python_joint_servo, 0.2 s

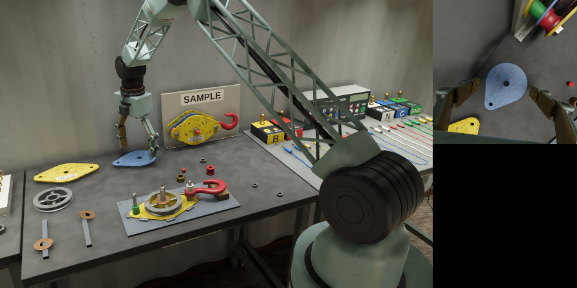R joints 75 53 80 0 46 72, 278 -895 49, 1 -2 -100, -54 84 -2, 145. Torso joints 147. Camera 520 376 694, -38 -82 -44, -91 42 1
arm.servo_j([1.302, 0.931, 1.394, 0.005, 0.795, 1.263])
arm.gripper.move(0.145)
torso.move(0.147)

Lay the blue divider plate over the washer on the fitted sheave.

arm.servo_j([1.303, 0.944, 1.384, 0.001, 0.805, 1.264])
